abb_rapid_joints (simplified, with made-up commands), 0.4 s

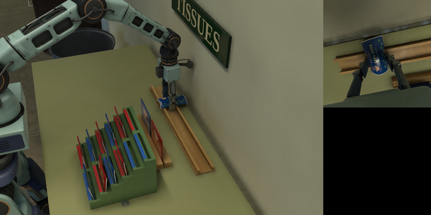R joints -17 65 -5 65 5 51 8, 642 157 35, 0 0 -100, 6 -100 0, 57. Torso joints 432. Base. Camera 218 -1031 971, 25 75 -61, 95 -32 -1
MoveAbsJ [-16.9,64.8,-4.7,64.5,5.2,51.1,8.0], v10, fine, tool0;
g_MoveTo 57.0;
Set_torso [431.7];
Set_base [0.0,0.0,0.0];

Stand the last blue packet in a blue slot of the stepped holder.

MoveAbsJ [-16.9,61.9,-5.2,66.3,5.6,52.1,9.3], v60, fine, tool0;
g_MoveTo 56.9;
Set_base [-0.2,-0.2,0.0];
